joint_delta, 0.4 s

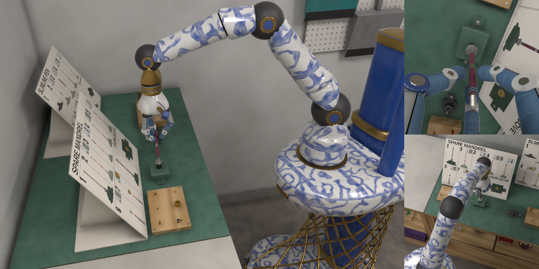R joints 29 33 7 80 -3 67 4, 541 -212 156, 1 1 -100, 90 -43 0, 17, tips 0 -16 147, 15 8 147, -14 9 147. Torso joints 517. Camera 790 715 797, -33 -76 -56, -91 41 -2

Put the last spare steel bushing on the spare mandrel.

R500493500485501522499501t500501500i500500500m499500500
